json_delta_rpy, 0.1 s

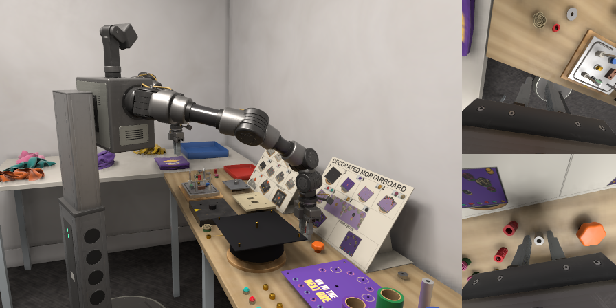R 466 -677 20, 0 0 -100, -33 -94 0, 32. L 469 213 166, 0 0 -100, -20 -98 0, 28. Base. Camera -522 -1408 611, 63 74 -23, 76 -65 1

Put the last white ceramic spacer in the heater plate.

{"right": {"position": {"x": 0.1, "y": -0.1, "z": -0.3}}}
